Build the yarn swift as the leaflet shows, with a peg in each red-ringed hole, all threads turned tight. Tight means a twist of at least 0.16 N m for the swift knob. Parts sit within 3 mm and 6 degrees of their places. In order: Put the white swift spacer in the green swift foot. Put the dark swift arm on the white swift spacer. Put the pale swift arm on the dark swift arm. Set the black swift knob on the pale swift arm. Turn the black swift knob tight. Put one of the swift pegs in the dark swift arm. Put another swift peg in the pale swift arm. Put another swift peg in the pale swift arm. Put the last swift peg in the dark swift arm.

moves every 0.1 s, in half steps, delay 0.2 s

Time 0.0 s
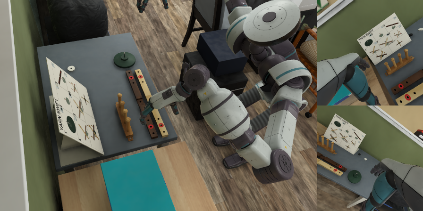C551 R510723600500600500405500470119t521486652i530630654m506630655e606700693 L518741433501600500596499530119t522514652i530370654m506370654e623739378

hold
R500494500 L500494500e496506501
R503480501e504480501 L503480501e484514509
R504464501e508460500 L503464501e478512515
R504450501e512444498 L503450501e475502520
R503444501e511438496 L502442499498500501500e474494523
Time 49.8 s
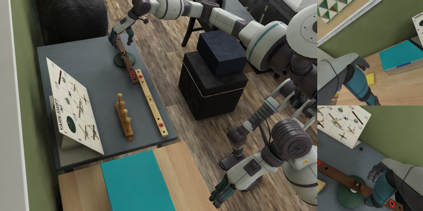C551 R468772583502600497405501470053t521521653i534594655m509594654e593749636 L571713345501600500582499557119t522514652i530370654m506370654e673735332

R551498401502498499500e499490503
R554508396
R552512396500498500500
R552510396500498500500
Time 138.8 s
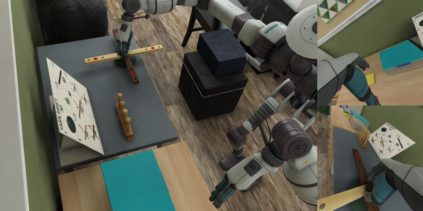C551 R472777574499600500468500405036t521530653i534585655m509586654e585725635 L571713345501600500582499557119t522514652i530370654m506370654e672735332

R500500500501434496500e437474450
R499498498501456497500
R499498498501476497500
hold
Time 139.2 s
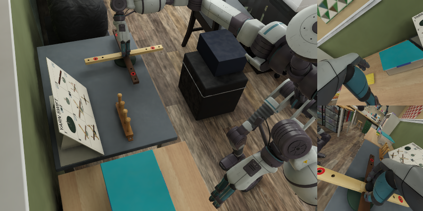C551 R471777574499600499521500402036t521530653i534585655m509586654e571720626 L571713345501600500582499557119t522514652i530370654m506370654e672735332

hold
hold
Rt500503500i500497500m500498500
Rt500506500i500495500m500494500
R500502500500502500500t500509500i500495500m500491500
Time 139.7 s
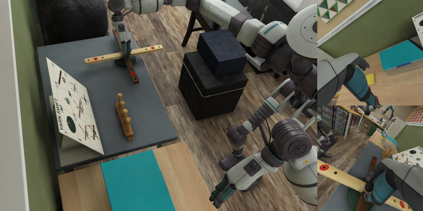C551 R471777574500600500527500404036t521530653i534585655m509586654e567719623 L571713345501600500582499557119t522514652i530370654m506370654e672735332

R500502500500504500500t500500501i500494500m500495500
R500500500500510500500t500498500i500495500m500499500
R500500500500518500500t501509497i499496498m500496498
R500502500500538500500t502521494i499493497m500492496
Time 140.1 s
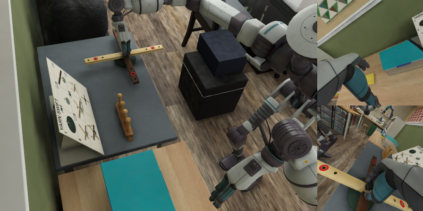C551 R471777574500600500525500403026t521534654i534580655m509580655e568719623 L571713345501600500582499557119t522514652i530370654m506370654e672735332

R501502497500558500500
R501500497501576502500i499493498
R501498497499588503500t503521494i498492498m499492497
R501498496499590503500t504524493i498490497m499490497e577524547
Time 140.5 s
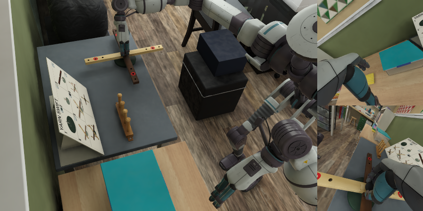C551 R471778574501600501500501400023t521535653i534578654m509578653e574721628 L571713345501600501582499557119t522514652i530370654m506370654e672735332

R499498496499584504500t504526492i498489497m499489496
R498498494499580504500
R496498495499578504500
R496498495499576503500t508526492i498491497e532502515
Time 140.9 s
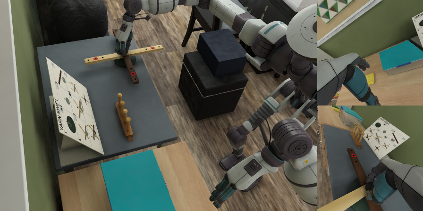C551 R472778574502600501443502418022t519536653i534577654m508578654e588725637 L572713345501600501582499557119t522514652i530370654m506370654e672735332

R495498497499574504500
R495498497501566504500t512526492
R496498495501546502500
R496498495501530502500t515526492
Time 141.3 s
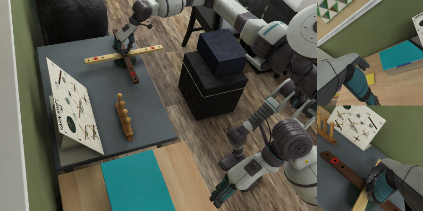C551 R472778573501600500409501459021t514536652i534576654m508578654e594725641 L572713345501600500582499557119t522514652i530370654m506370654e672735332

R500500500500496500500
R500500500t518526492
hold
hold
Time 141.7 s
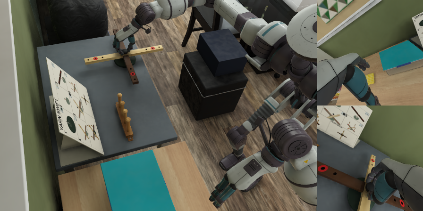C551 R472778573501600499403501477021t513536652i534576654m508578654e595724641 L571713345501600500582499557119t522514652i530370654m506370654e672735332

Rt516526492i497489496
R499500498500500500500
hold
Rt517526492
hold
